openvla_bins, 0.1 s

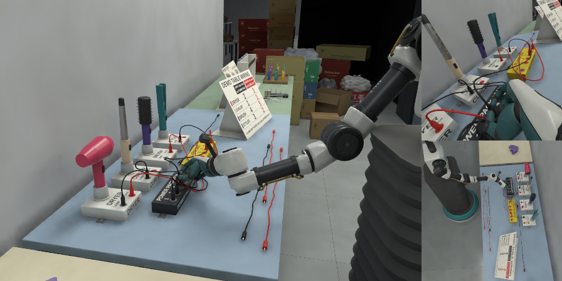R -105 122 1162, -80 57 18, -4 -36 93, 2, tips 18 34 107, 19 56 108, 7 45 62, -10 43 56, -22 42 51. Base. Camera 1379, 0 -94 -34

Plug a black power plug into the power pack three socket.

127 129 128 128 128 128 0 128 128 128 128 128 128 128 128 128 128 128 128 128 128 128 128 128 128
